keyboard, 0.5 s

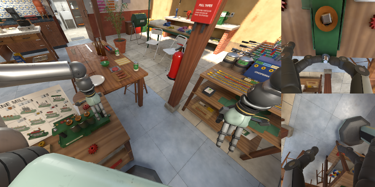R 388 445 203, 0 100 1, -38 0 -93, 46, tips 0 -33 145, 23 100 131, 0 31 147, -23 101 131. L -294 545 381, 0 100 0, -55 -1 84, 12, tips 0 10 128, 23 -82 143, 0 -20 131, -23 -82 143. Base. Camera 676, 0 72 69, 100 0 0

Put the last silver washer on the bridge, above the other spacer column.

L> d1 s1 x12
